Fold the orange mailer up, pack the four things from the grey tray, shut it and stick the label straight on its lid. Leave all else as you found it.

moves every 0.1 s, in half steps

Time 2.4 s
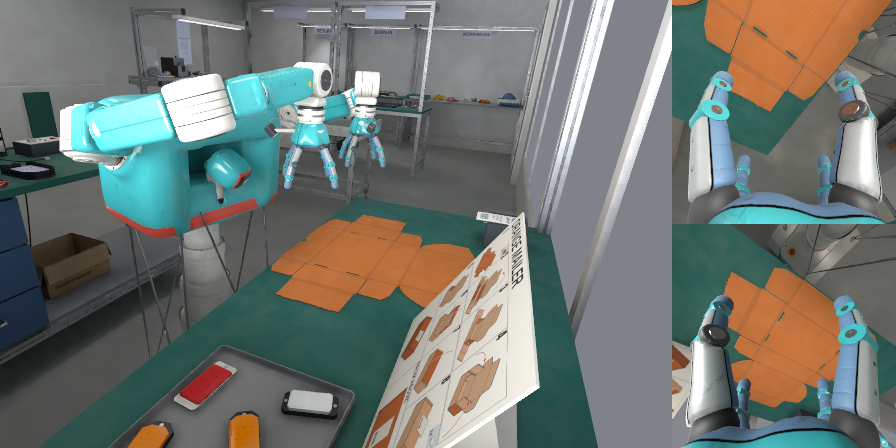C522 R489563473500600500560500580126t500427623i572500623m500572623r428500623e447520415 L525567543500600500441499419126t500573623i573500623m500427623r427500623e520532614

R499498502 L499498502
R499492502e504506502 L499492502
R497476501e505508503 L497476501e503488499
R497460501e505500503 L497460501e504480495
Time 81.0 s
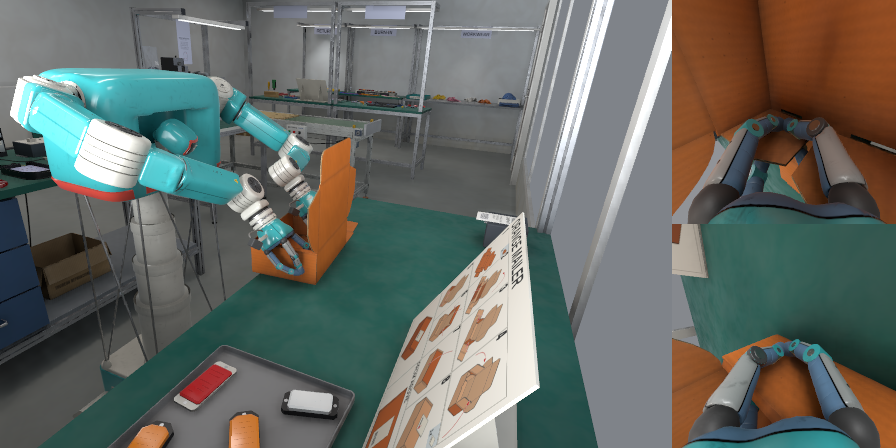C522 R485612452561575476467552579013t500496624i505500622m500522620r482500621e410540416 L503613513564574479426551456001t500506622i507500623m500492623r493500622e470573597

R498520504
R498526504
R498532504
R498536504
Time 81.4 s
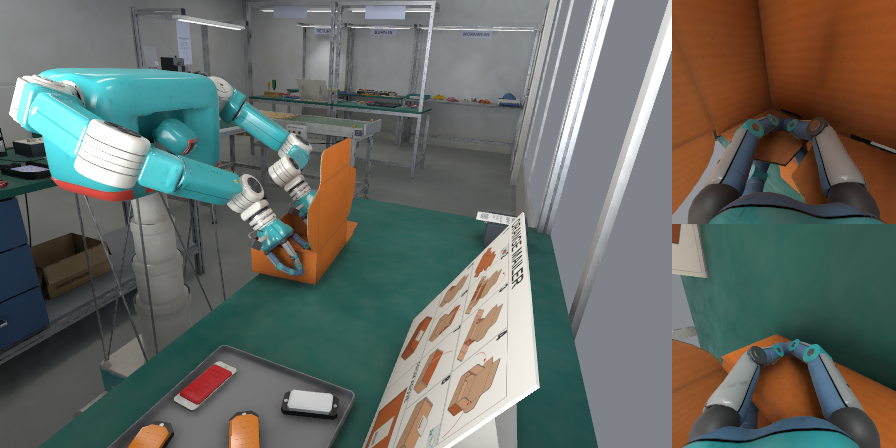C522 R485612452561575476467552579013t500496624i505500622m500522620r482500621e410540416 L503613513564574479426551456001t500506622i507500623m500492623r493500622e470573597

R498540504
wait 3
R496540503t500523483i472500477m500484492r521500487
R496540500t500520487i477500483m500490496r517500492
R496542500t500517489i480500486m500494498r513500494
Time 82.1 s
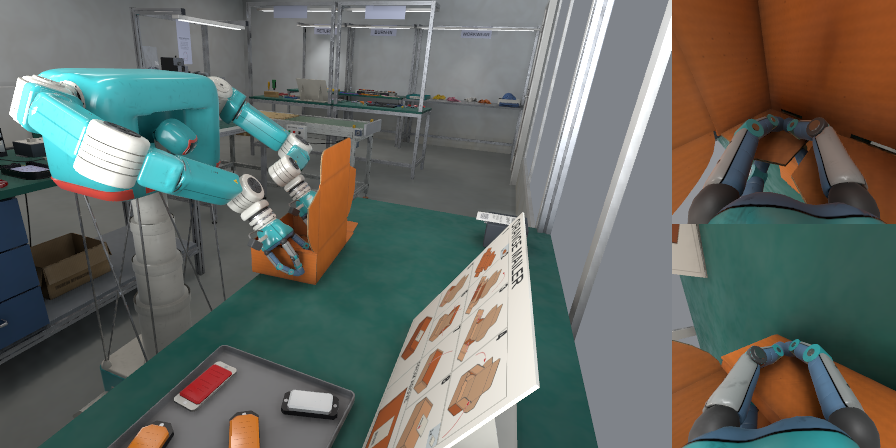C522 R485612452561576476467551579013t500495624i505500623m500522620r482500620e410541416 L503613513564574479426551456001t500506622i507500623m500492623r493500622e470573597

R495544497t500515491i483500489m500497499r510500496
Rt500514492i485500491m500499500r508500497
R495546497t500513492i486500491m500500501r507500497
Rt500512493i487500492m500501500r506500497
Ri487500493r505500498
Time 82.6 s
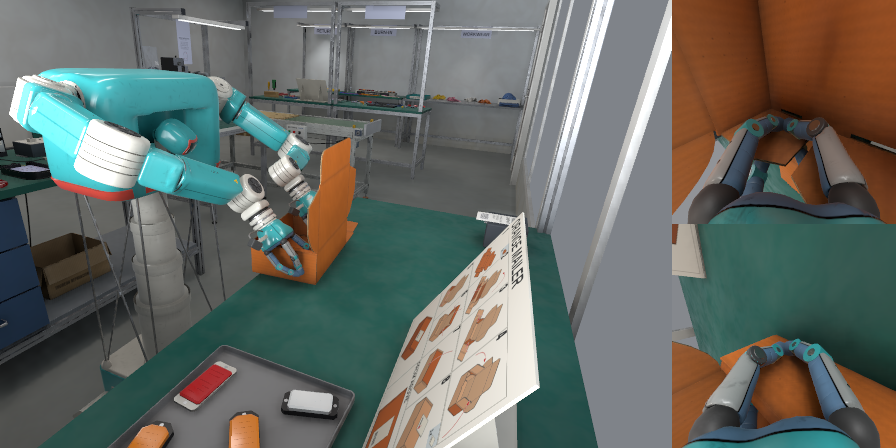C522 R485613452560576476467551579015t500495624i506500623m500523620r481500621e410541416 L503613513564574479426551456001t500506622i507500623m500492623r493500622e470573597

Rt500511494i488500493m500502500
Rr505500498
Ri488500493
Rr504500498
Rm500501501
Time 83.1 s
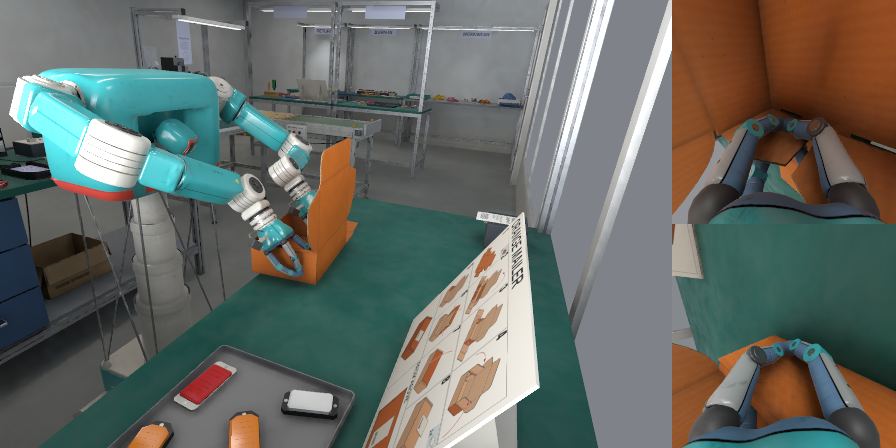C522 R485613452559577476466551579017t500495624i507500623m500525620r480500621e410540416 L503613513564574479426551456001t500506622i507500623m500492623r493500622e470573597

Ri489500494r504500499
R496540498i487500492m500499500r506500498
R498530499t500513493i485500491m500496499r509500497
R497516501t500513492i484500490m500495498
R501504503491502491500t500515492i483500490m500494498r510500496
R502492505488502492500
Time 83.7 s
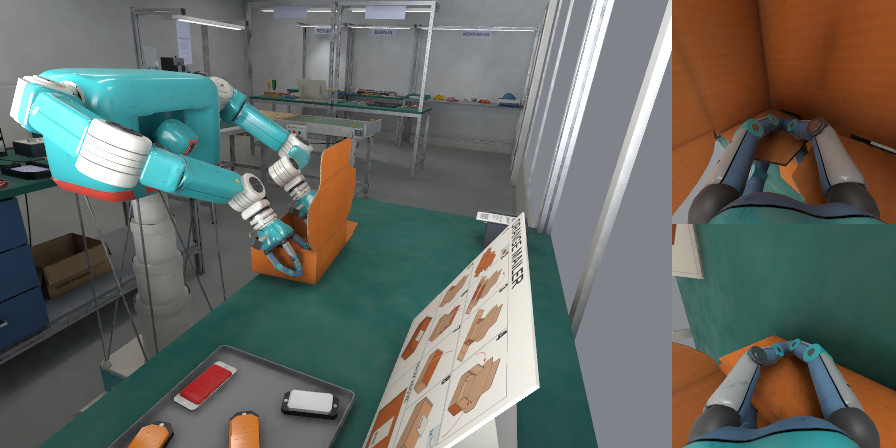C522 R485613452559577475466551579016t500496624i506500623m500525621r480500621e410540416 L503613513564574479426551456001t500506622i507500623m500492623r493500622e471573597

R501488507486504493500
R503486508485504495500
R505492507487504496500
R505498507
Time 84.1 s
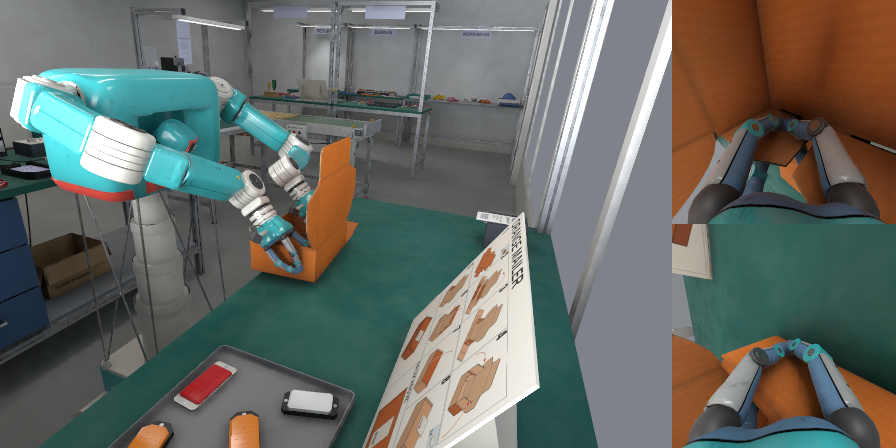C522 R485611452559575471466556575016t500496624i507500624m500526621r480500621e412539417 L503613513564574479426551456001t500506622i507500623m500492623r493500622e470573597

R504506506
R504512506493506497500
R504516506
R502518505r509500497
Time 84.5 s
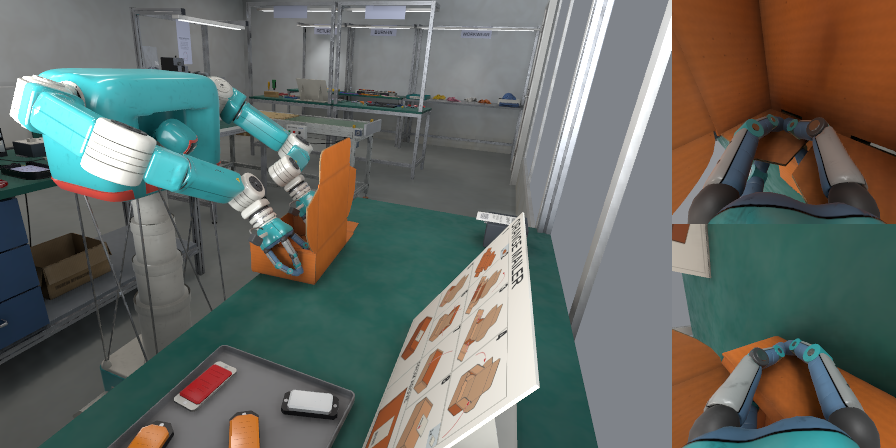C522 R485612452560575471465557574017t500496624i507500624m500527621r481500621e412540417 L503613513564574479426551456001t500506622i507500623m500492623r493500622e470573597

R502522505r509500496
R502528505
R502532505
R500536504e515524525
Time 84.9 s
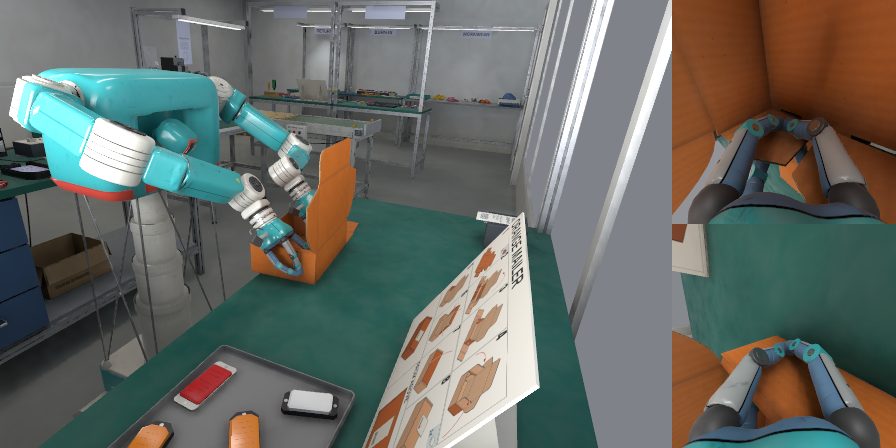C522 R485612452560575472464556575016t500496624i507500624m500526621r481500621e412540417 L503613513564574479426551456001t500506622i507500623m500492623r493500622e470573597

R500538504
R500540504
hold
hold
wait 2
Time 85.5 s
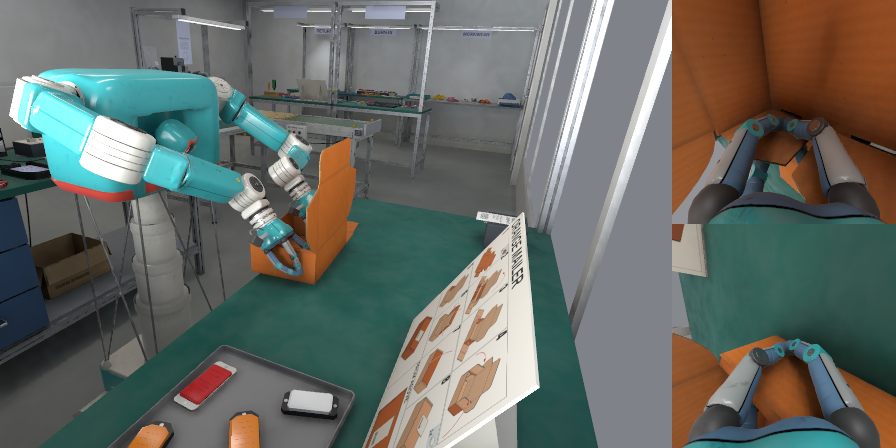C522 R485613452559576472464555575016t500496625i507500624m500526621r481500621e412539417 L503613513564574479426551456001t500506622i507500623m500492623r493500622e471573597

hold
R502530501495508493500t500517490i479500487m500491497r512500495
R500520500497508492500t500517489i479500486m500490497r513500494
R501512498i479500486
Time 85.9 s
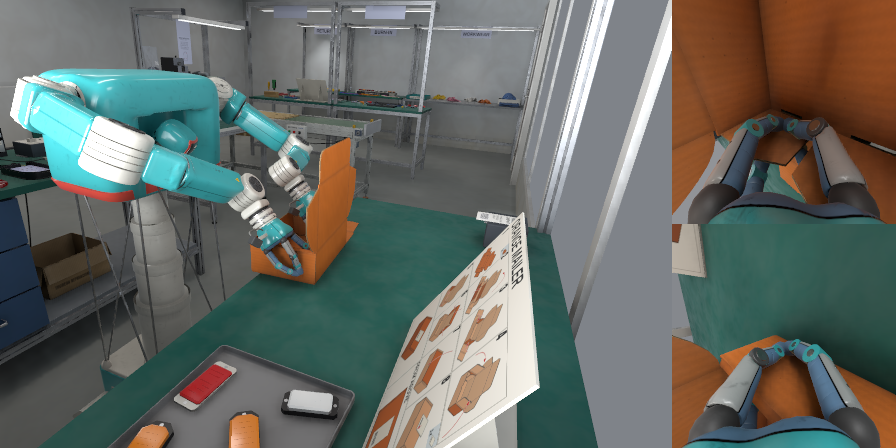C522 R485612452559576474465554577015t500496625i506500624m500525621r481500621e411539417 L503613513564574479426551456001t500506622i507500623m500492623r493500622e471573597

R502506496495506493500r514500494
R502504496
R502506496
R501510494m500490496
R499516493
